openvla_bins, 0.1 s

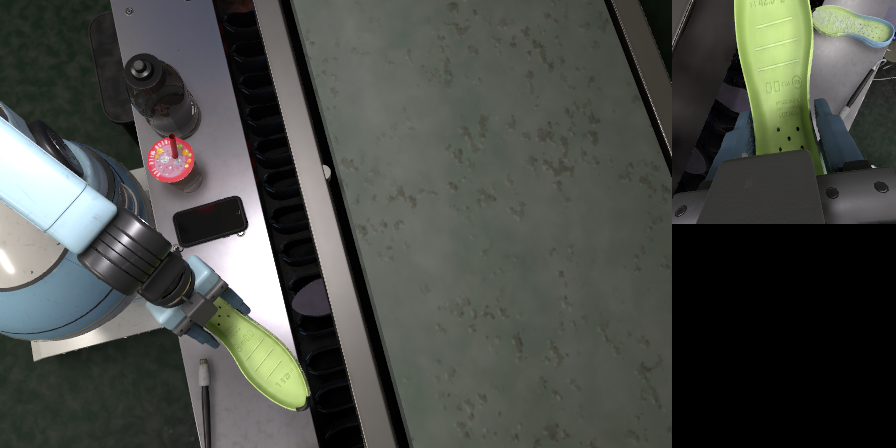R -166 146 869, 39 51 77, -67 73 -15, 56. Camera 1277, 0 -19 -98

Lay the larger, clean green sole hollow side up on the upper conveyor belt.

142 120 119 128 128 128 141
